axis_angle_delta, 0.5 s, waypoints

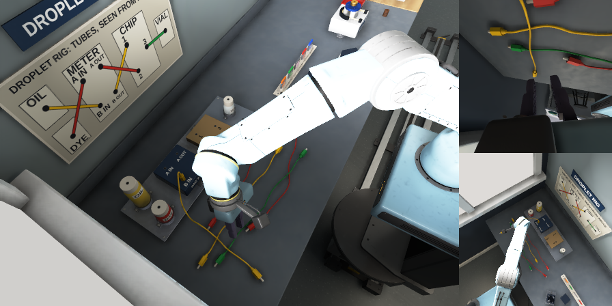R 463 496 931, -35 33 -88, 1 -93 -36, 22. Camera 351 620 1545, 32 -41 -85, -84 -54 -6

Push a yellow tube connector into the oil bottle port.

position: -6.1 4.6 -3.6; rotation: -0.56 0.72 -0.41 31.4
